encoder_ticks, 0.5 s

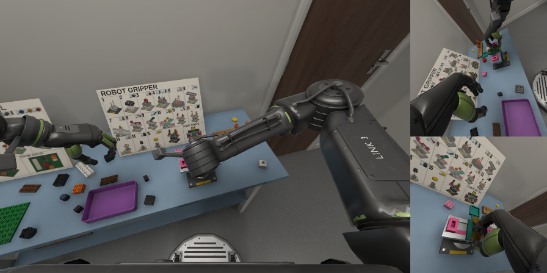R joints 94 11 -104 123 52 -96 120, 376 16 950, 2 0 -100, 100 -9 2, 16, tips 12 31 124, 23 62 125, 6 61 125, -10 43 56, -22 41 51. L joints 104 96 -95 129 106 -63 -19, 338 307 1037, 1 0 -100, -64 77 0, 31, tips 15 -24 124, 24 -70 126, 6 -70 125, -10 -40 66, -21 -39 59. Torso joints 437. Base. Head 0 49. Camera 99 2 1403, 66 0 -75, 0 -100 0
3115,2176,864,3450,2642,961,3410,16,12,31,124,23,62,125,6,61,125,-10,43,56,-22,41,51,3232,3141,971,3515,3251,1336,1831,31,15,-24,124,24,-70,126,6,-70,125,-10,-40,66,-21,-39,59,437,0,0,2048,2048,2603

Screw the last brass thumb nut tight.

3097,2033,895,3249,2881,756,3806,1,18,44,121,22,57,123,6,55,122,-11,43,56,-21,41,51,3232,3139,971,3517,3250,1336,1834,31,15,-24,125,24,-70,126,6,-70,125,-10,-40,66,-21,-39,59,437,0,0,2048,2047,2602
